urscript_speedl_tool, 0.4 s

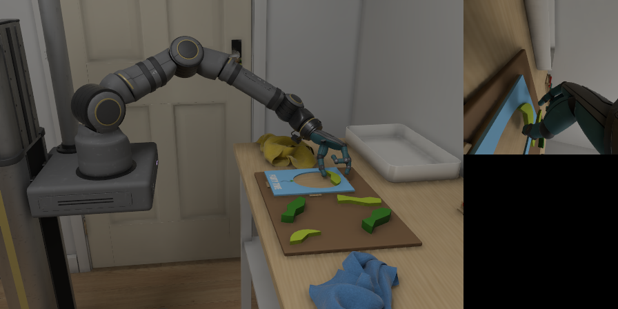R 264 451 994, 2 75 -66, 98 -14 -13, 30, tips 15 9 105, 13 66 105, 6 37 62. Base. Camera 490, 0 37 93, 100 1 0

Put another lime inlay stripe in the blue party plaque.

speedl(in_tool([-0.051, 0.015, 0.028, -0.41, 0.05, -0.56]), a=5)
rq_move(164)
set_thumb([-0.005, 0.012, 0.000])
set_index([0.000, 0.000, 0.000])
set_middle([0.000, 0.000, 0.000])
set_base([0.000, 0.000, 0.000])
